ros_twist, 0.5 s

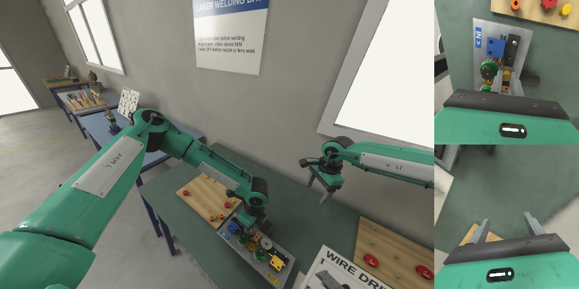R 646 -248 191, 0 0 -100, 93 37 0, 78. L 491 -11 88, -1 -1 -100, 89 -45 0, 18. Base. Camera 140 22 689, 81 22 -55, 26 -96 0

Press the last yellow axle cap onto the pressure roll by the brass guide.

right_twist: {linear: {x: 0.001, y: 0.000, z: -0.001}, angular: {x: 0.00, y: 0.00, z: 0.00}}
right_gripper: {position: 0.078}
left_twist: {linear: {x: 0.000, y: 0.001, z: 0.017}, angular: {x: 0.00, y: 0.00, z: 0.00}}
left_gripper: {position: 0.033}
cmd_vel: {linear: {x: 0.000, y: 0.000}, angular: {z: 0.000}}
